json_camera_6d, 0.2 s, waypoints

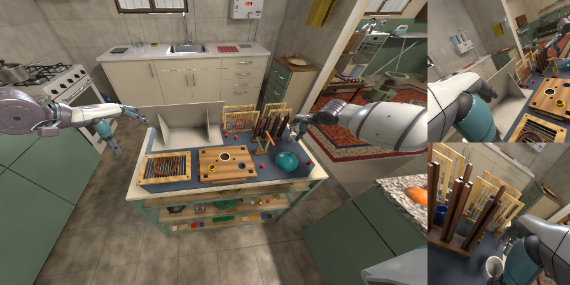R 474 -51 828, 0 70 71, 5 -71 70, 56, tips 21 20 153, 30 96 155, 6 97 155. L -297 -27 514, 26 56 78, -46 79 -41, 119, tips 21 14 152, 30 -130 154, 6 -130 154. Base. Head -14 46. Camera 629, 0 -70 -72
{"right": {"position": [0.474, -0.051, 0.828], "rotation": [-0.999, -0.038, 0.039, 0.054, -0.713, 0.699], "gripper": 0.056, "thumb": [0.021, 0.020, 0.153], "index": [0.030, 0.096, 0.155], "middle": [0.006, 0.097, 0.155]}, "left": {"position": [-0.297, -0.027, 0.514], "rotation": [0.847, 0.254, -0.467, -0.462, 0.786, -0.411], "gripper": 0.119, "thumb": [0.021, 0.014, 0.152], "index": [0.030, -0.130, 0.154], "middle": [0.006, -0.130, 0.154]}, "base": [0.000, 0.000, 0.000], "head": [-0.238, 0.798]}

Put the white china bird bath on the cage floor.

{"right": {"position": [0.474, -0.038, 0.842], "rotation": [-0.999, -0.033, 0.039, 0.051, -0.715, 0.697], "gripper": 0.056, "thumb": [0.021, 0.020, 0.153], "index": [0.030, 0.096, 0.155], "middle": [0.006, 0.097, 0.155]}, "left": {"position": [-0.297, -0.027, 0.514], "rotation": [0.847, 0.254, -0.467, -0.462, 0.785, -0.411], "gripper": 0.119, "thumb": [0.021, 0.014, 0.152], "index": [0.030, -0.130, 0.154], "middle": [0.006, -0.130, 0.154]}, "base": [0.000, 0.000, 0.000], "head": [-0.238, 0.798]}
